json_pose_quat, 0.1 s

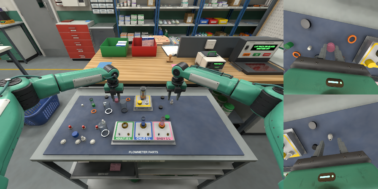R 683 -207 63, -1 1 -100, 0 -100 0, 46. L 689 172 46, 0 0 -100, 0 -100 0, 26. Base. Head 0 41. Camera 141 0 573, 75 0 -66, 0 -100 0
{"right": {"position": [0.683, -0.207, 0.063], "rotation": [0.003, -1.000, 0.001, 0.006], "gripper": 0.046}, "left": {"position": [0.689, 0.172, 0.046], "rotation": [0.000, 1.000, -0.001, 0.000], "gripper": 0.026}, "base": [0.000, 0.000, 0.000], "head": [0.001, 0.717]}

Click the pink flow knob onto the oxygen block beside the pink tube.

{"right": {"rotation": [0.003, -1.000, 0.001, 0.005]}, "left": {"position": [0.680, 0.163, 0.092], "rotation": [0.001, 1.000, -0.001, 0.001], "gripper": 0.016}}
